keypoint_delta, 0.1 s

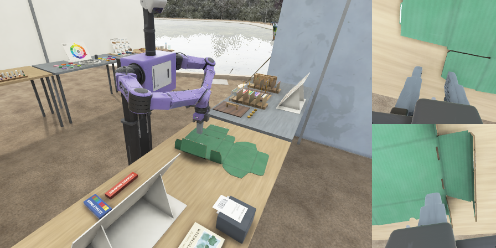R 91 578 967, 0 100 0, -47 0 -88, 0. L 138 682 1295, 0 100 0, -46 0 -89, 35. Base. Camera 1514, 1 48 88, 100 -3 0

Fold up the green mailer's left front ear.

R522534547519500535481500464 L501522500514500528484501473 B500500500
